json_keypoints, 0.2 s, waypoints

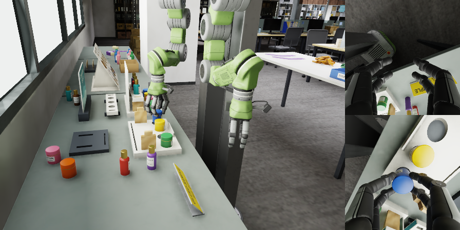R 217 -69 80, 0 0 -100, 93 36 0, 26, tips 19 -20 146, 18 22 146, -18 23 146, -18 -22 146. L 144 376 130, 0 0 -100, 65 76 0, 45, tips 18 31 146, 18 -30 146, -18 -30 147, -18 31 146. Base. Camera 708 912 536, -46 -79 -39, -87 49 3
{"right": {"points": [217.1, -69.1, 200.2, 195.6, -77.5, 80.2, 238.8, -60.7, 80.2], "thumb": [19.1, -20.4, 145.9], "index": [18.4, 21.9, 145.8], "middle": [-18.4, 23.3, 146.3], "ring": [-18.4, -22.4, 146.2]}, "left": {"points": [143.5, 375.4, 250.2, 164.7, 400.4, 130.3, 122.4, 350.8, 130.2], "thumb": [18.3, 30.8, 146.4], "index": [18.4, -30.4, 146.0], "middle": [-18.4, -30.2, 146.6], "ring": [-18.4, 30.5, 146.5]}, "base": [0.0, 0.0, 0.000]}

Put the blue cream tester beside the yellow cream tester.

{"right": {"points": [218.3, -69.9, 200.0, 203.7, -75.7, 80.0, 233.3, -64.2, 80.1], "thumb": [18.8, -12.9, 143.2], "index": [18.4, 10.2, 141.9], "middle": [-18.4, 10.6, 142.4], "ring": [-18.4, -9.8, 142.0]}, "left": {"points": [143.6, 375.4, 250.2, 164.8, 400.6, 130.3, 122.4, 350.8, 130.1], "thumb": [18.4, 30.9, 146.3], "index": [18.4, -30.6, 146.0], "middle": [-18.4, -30.0, 146.5], "ring": [-18.4, 30.7, 146.5]}, "base": [0.1, 0.0, 0.000]}
